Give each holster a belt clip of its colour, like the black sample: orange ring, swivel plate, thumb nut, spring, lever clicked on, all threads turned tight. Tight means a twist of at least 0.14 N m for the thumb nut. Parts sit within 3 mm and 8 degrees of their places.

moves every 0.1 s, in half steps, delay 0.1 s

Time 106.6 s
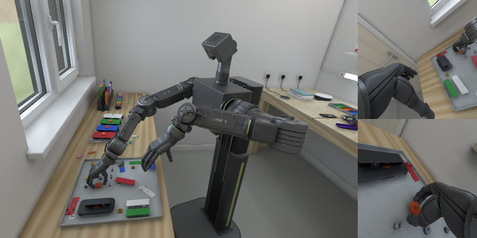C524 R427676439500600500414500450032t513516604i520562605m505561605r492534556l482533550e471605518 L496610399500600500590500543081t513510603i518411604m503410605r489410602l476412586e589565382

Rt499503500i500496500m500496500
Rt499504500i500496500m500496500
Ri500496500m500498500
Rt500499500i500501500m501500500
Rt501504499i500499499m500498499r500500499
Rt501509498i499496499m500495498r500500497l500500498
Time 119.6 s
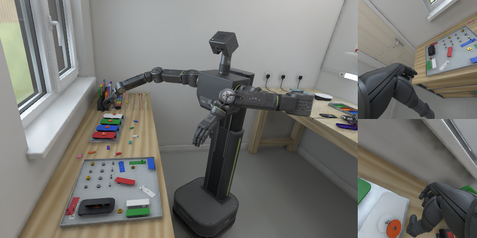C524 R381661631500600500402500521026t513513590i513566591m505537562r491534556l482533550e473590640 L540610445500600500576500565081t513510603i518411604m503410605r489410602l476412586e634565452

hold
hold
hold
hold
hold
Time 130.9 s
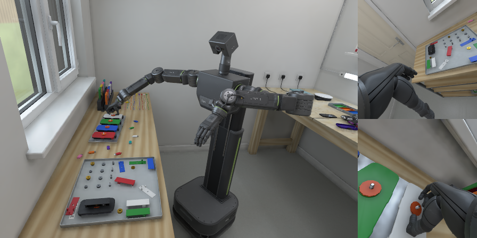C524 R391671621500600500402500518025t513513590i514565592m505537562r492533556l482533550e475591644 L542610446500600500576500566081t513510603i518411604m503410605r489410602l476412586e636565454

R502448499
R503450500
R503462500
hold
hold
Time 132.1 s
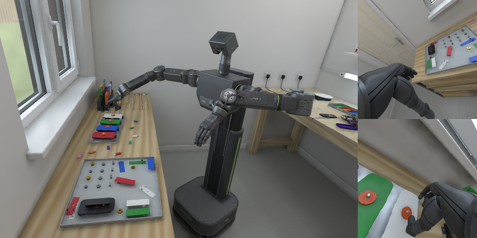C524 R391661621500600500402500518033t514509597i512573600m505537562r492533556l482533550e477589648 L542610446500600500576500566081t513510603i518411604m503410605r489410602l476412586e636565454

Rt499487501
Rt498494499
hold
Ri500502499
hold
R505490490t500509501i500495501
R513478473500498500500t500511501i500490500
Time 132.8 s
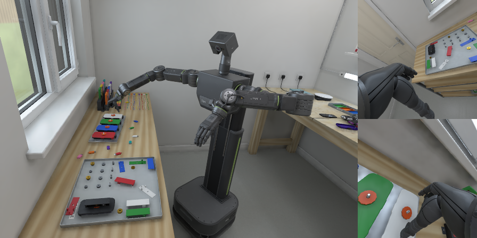C524 R391661621500600500402500518059t513490603i513586605m505537562r492533556l482533550e477589648 L542610446500600500576500566081t513510603i518411604m503410605r489410602l476412586e636565454

R526470441500494500500t500513501i500490500
R542468404500488500500t500511500i500493499e492488494
R553474374500486500500t500511500i500492500
R559482357500484500500t500511500i500489500
R561490353499482498500t500510500i500489500
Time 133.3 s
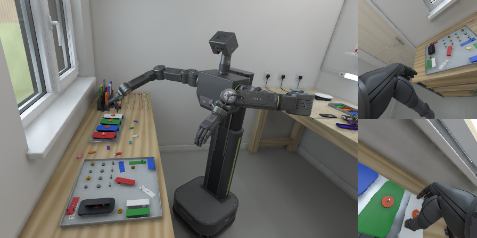C524 R396656607500600500401500513034t513508605i513572606m505537562r492533556l482533550e477587647 L542610446500600500576500566081t513510603i518411604m503410605r489410602l476412586e636565454

R561494353499482498500t500509500i500489500
R561496353499482498500t500508500i500488500
R563498352500484500500t500510500i500494500e463504426
R563498352500484500500t500504500i500495500e465500422
R563498352500482500500t500505500
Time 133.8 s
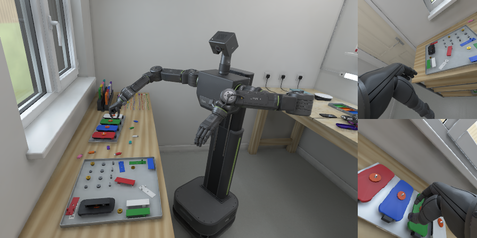C524 R407655577500600500400500501011t513522605i513555606m505537562r492533556l482533550e471588637 L542610446500600500576500566081t513510603i518411604m503410605r489410602l476412586e636565454

R561498353500482500500t500503499i500494499r500500499
R561498353500482500500i500499499
R561498353499484498500t500501500e478510395
R561498353499482498500e483506388
R561498353499482498500e490508380
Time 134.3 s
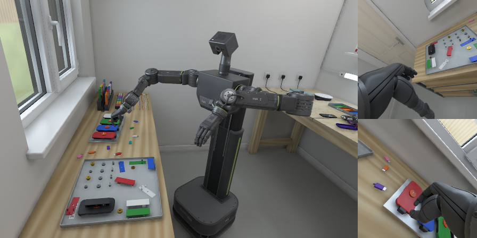C524 R419655546500600501401500489004t513527604i513551605m505537562r492533555l482533550e464589618 L542610445500600500576500566081t513510603i518411604m503410605r489410602l476412586e636565454

R563498352498482501500e497508376
R563498352498484501500r500500501e506510374
R561500353498484501500e515510369
R561504353498482501500
R561512356498482501500
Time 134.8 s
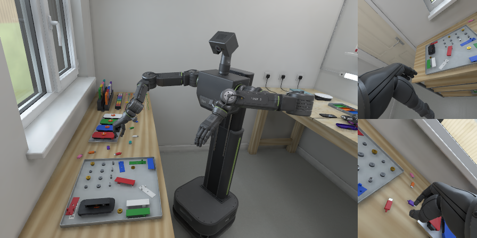C524 R431655515500600500403500478005t513527605i513552605m505537562r492533556l482533550e464591594 L542610445500600500575500566081t513510603i518411604m503410605r489410602l476412586e636565454

R559526363497484500500
R552540376497486500500
R542546404500488500500
R527544440498492501500e540526437
R515532471
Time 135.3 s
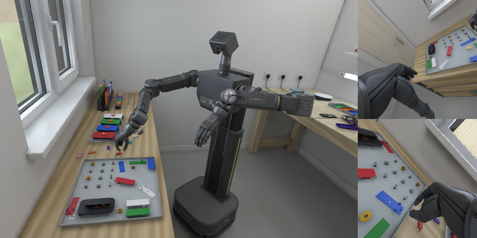C524 R442661487501600500406501467005t513527605i513552605m505537562r492533556l482533550e472597569 L542610445500600500575500566081t513510603i518411604m503410605r489410602l476412586e636565454

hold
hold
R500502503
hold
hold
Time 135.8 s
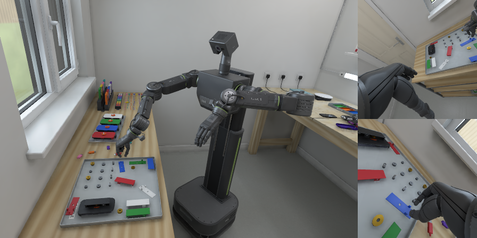C524 R444665483500600500406500465005t513527605i513552605m505537562r492533556l482533550e475598564 L542610445500600500576500566081t513510603i518411604m503410605r489410602l476412586e636565454

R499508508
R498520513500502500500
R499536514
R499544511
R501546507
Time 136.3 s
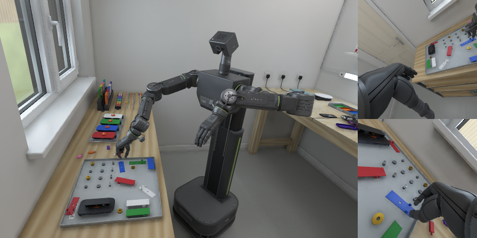C524 R444668484500600500406500466005t513527605i513552605m505537562r492533556l482533550e475600565 L542610445500600500576500566081t513510603i518411604m503410605r489410602l476412586e636565454

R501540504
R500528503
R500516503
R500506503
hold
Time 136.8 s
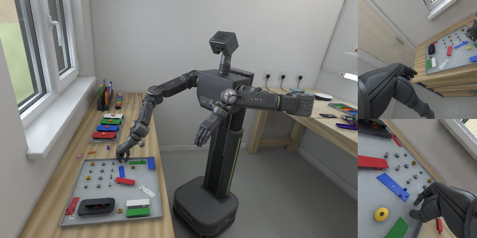C524 R443676485500600500406500466005t513527605i513552605m505537562r492533556l482533550e477604564 L542610445500600500576500566081t513510603i518411604m503410605r489410602l476412586e636565454

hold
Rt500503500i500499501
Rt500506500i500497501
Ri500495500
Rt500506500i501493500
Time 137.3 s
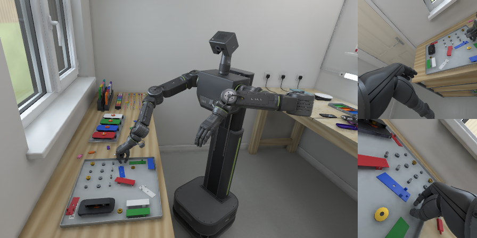C524 R443676485500600500406500466001t513530605i513550606m505537562r492533556l482533550e477605564 L542610445500600500576500566081t513510603i518411604m503410605r489410602l476412586e636565454

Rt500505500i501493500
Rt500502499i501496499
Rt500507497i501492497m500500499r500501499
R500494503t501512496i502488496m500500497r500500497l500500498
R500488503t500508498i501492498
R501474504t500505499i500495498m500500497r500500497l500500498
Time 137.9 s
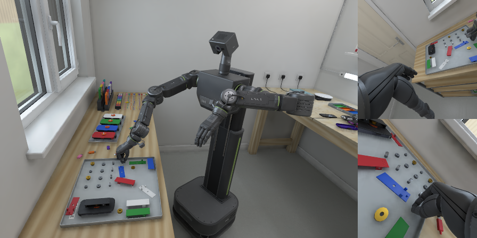C524 R443676485500600500406500466000t513536604i515544606m505537560r492534554l482533549e477605564 L542610445500600500576500566081t513510603i518411604m503410605r489410602l476412586e636565454

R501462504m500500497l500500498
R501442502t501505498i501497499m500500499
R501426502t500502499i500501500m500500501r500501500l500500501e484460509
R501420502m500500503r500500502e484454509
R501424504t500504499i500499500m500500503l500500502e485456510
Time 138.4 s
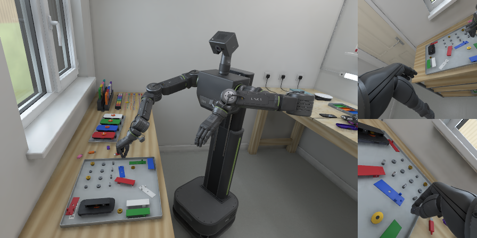C524 R443666485500600500406500466000t512533605i514542605m505537558r492534552l482533547e475600565 L542610445500600500576500566081t513510603i518411604m503410605r489410602l476412586e636565454

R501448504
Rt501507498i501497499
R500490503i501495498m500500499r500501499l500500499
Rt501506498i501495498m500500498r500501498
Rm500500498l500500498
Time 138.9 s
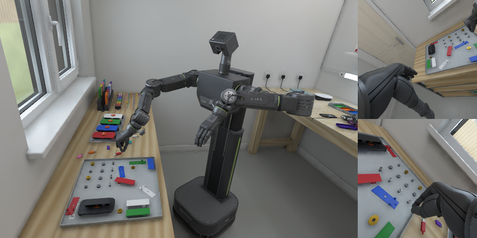C524 R443658485500600500406500466000t512535605i515543605m505537560r492534553l482533548e473595567 L542610445500600500576500566081t513510603i518411604m503410605r489410602l476412586e636565454

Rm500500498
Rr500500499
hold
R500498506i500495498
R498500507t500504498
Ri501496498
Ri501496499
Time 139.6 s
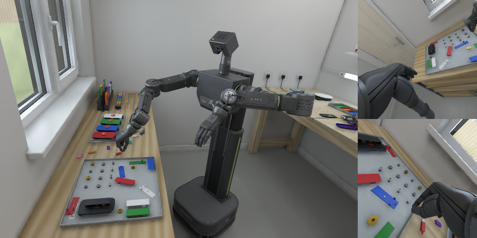C524 R443658485500600500406500466000t512535604i514544605m505537558r492535551l482533546e472594567 L542610445500600500576500566081t513510603i518411604m503410605r489410602l476412586e636565454

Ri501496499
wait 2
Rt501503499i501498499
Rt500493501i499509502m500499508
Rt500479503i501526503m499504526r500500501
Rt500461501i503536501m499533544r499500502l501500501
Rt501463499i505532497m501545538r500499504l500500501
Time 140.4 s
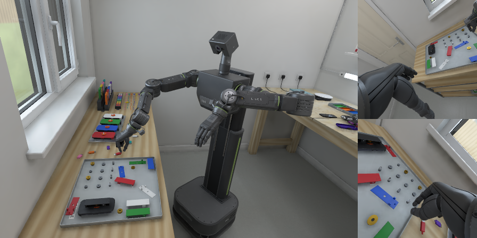C524 R443658485500600500406500466005t512528605i515555608m504535569r492535551l482533546e472595567 L542610445500600500576500566081t513510603i518411604m503410605r489410602l476412586e636565454

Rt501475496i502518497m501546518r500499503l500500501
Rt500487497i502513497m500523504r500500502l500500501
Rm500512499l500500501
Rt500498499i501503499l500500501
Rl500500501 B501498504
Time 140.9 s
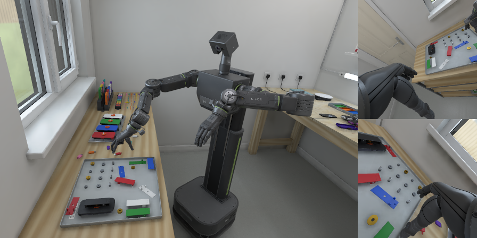C524 R443658485500600500406500466080t512489603i519588605m505587606r492534555l482533548e472595567 L542610445500600500576500566081t513510603i518411604m503410605r489410602l476412586e636565454

Rl500500501 B504491517
R500498503 B508481535
Rl501500501 B511472551
B514468560
B514468561
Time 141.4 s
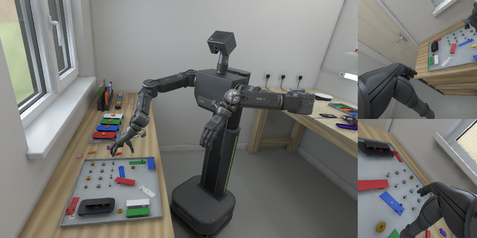C524 R445658476500600500409500458080t513489603i520589604m505590605r492534555l482533549e467595561 L547610445500600500569500572081t513510603i518411604m503410605r489410602l476412586e639565462

B512472553
B508480537
B504491518
hold
hold
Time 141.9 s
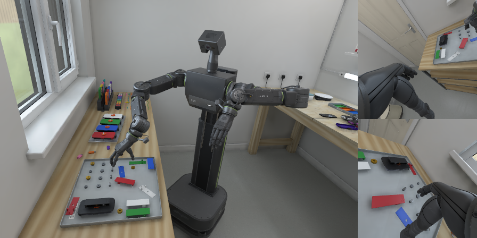C524 R450658460500600500417500444080t513489603i520589604m505590605r492534555l482533550e459594547 L555610446500600500557500582081t513510603i518411604m503410605r489410602l476412586e645565477

hold
hold
hold
hold
hold
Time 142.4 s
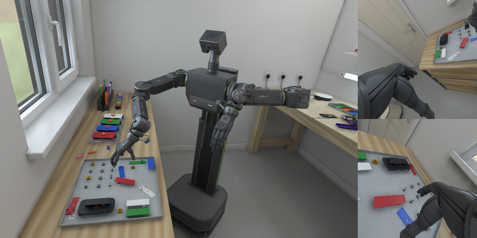C524 R451658460500600500417500444080t513489603i520589604m505590605r492534555l482533550e459594547 L556610446500600500557500582081t513510603i518411604m503410605r489410602l476412586e645565477

hold
R500496506500502500500t500502501i500499500
R493488516500508500500t500513502i500494501m500494500
R486484533500516500500t500518502i500489501m500488500
R476494555500528500500i500491500m500489500
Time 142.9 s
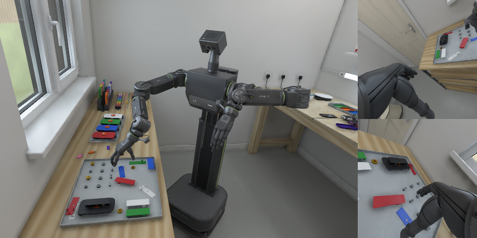C524 R450657461500600500416500445080t513493604i519585606m505588605r492534555l482533550e459594547 L556610446500600500557500582081t513510603i518411604m503410605r489410602l476412586e645565477

R468514570500536500500t500510500i500494499m500489500e475496526
R471536562500534500500t500504500i500493499m500488500e484500521
R480546544500524500500t500506500i500490500m500489500e495506507
R490546525i500491500m500495500
R496536511500506500500i500496500m500497500
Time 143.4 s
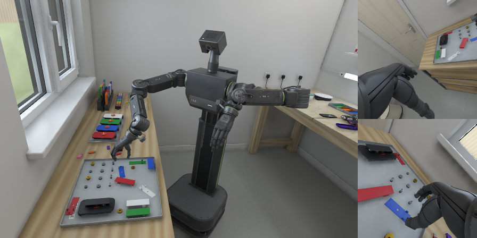C524 R445661471500600500407500463047t513510605i519570606m505568606r492534555l482533550e454594552 L556610446500600500557500582081t513510603i518411604m503410605r489410602l476412586e645565477

R500522506m500497500
Rt500506499i500497499m500495499r500500498l500500499
Rt500501500i500499500m500499500r500499500l500499500
Rm500501500l500500501
Rr500500501l500500501
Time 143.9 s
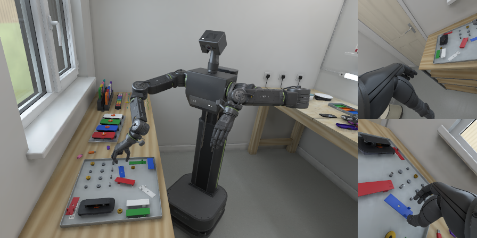C524 R445666473500600500406500466037t513515605i519565605m505564605r492533555l482533550e455596552 L556610446500600500557500582081t513510603i518411604m503410605r489410602l476412586e645565477

Rt500499500
R498504504
R495514507
R492528509
R494542508
R495546504500500500500
R498542504
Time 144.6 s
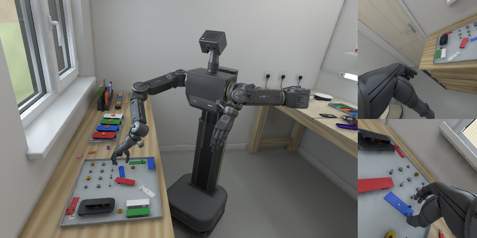C524 R444669473500600500406500466039t513514605i519565606m505565605r492534556l482533550e455598552 L556610446500600500557500582081t513510603i518411604m503410605r489410602l476412586e645565477

R500532503
R500520503
R500512503
hold
hold
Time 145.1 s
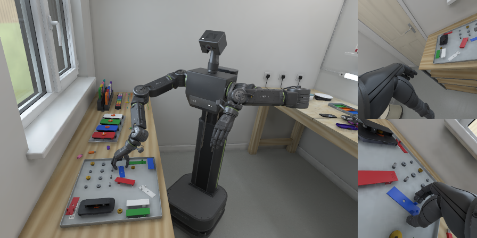C524 R444676473500600500406500466039t513514605i519565606m505565605r492534556l482533550e457602551 L556610446500600500557500582081t513510603i518411604m503410605r489410602l476412586e645565477

hold
Rt500506500i500495500m500495500
hold
Rt500506500i500494500m500495500
Rt500505500i500494500m500495500
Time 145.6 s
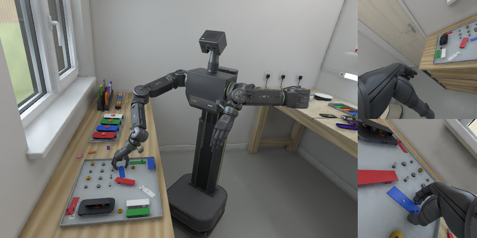C524 R444676473500600500406500466030t513518605i519561606m505561605r492534556l482533550e457602551 L556610446500600500557500582081t513510603i518411604m503410605r489410602l476412586e645565477

Rt500505500i500494500m500495500
Rt500505500i500494500m500495500
Rt500500499i500499500m500495500
Rt500504499i500497499m500499499
Rt501509498i500495499m500498499r500500499l500500499
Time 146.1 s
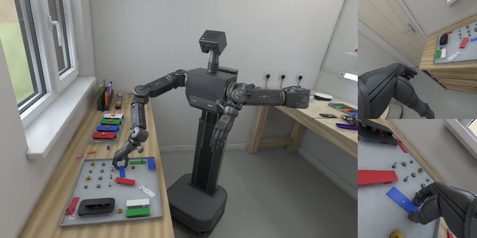C524 R444676473500600500406500466022t513520605i520556606m505555606r492534556l482533550e457602551 L556610446500600500557500582081t513510603i518411604m503410605r489410602l476412586e645565477

Rt501511498i500495499r500500497l500500498
R500496503t501509498l501500498
R500492503i499494498m500496499r500500497l501500498
R500482503t500508498l501500498
R500470503r500500498l500500498e494480500
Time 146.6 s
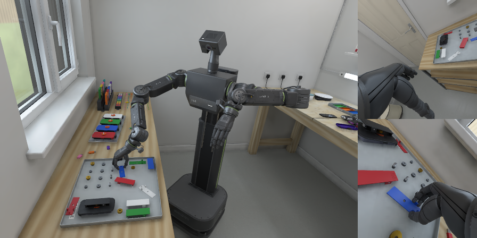C524 R444676473500600500406500466019t513523604i521555606m505555605r492534552l483533548e457602552 L556610446500600500557500582081t513510603i518411604m503410605r489410602l476412586e645565477

R500452503t501509498r500500498l500500498e490470501
R501432502m500496498r500500498l500500498e487460503
R500420503r500500498
R500416503r500501498l500501498e485454507
R500434503e491458502
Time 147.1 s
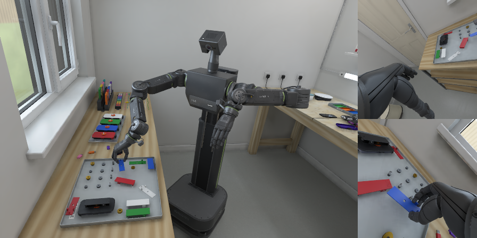C524 R444664473500600500406500466019t513523605i521554605m505555605r492533549l482533545e454596553 L556610446500600500557500582081t513510603i518411604m503410605r489410602l476412586e645565477

R500458503
hold
Ri499496499r499501499l500501499
hold
hold
R488490523500492500500
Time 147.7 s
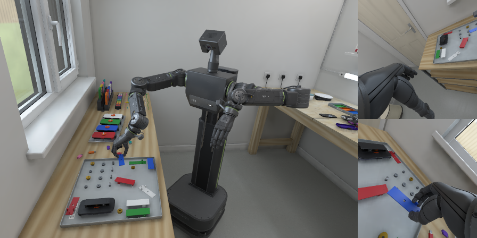C524 R444658473500600500406500466019t513523605i521554605m505555605r491535547l482535543e453590554 L556610446500600500557500582081t513510603i518411604m503410605r489410602l476412586e645565477

R475480548500482500500
R452476583500466500500
R435480611500454500500e431474638
R423488632502446499500t501510498r500501500e436476660
R421492638500442497500t501511497i499495499e450480672
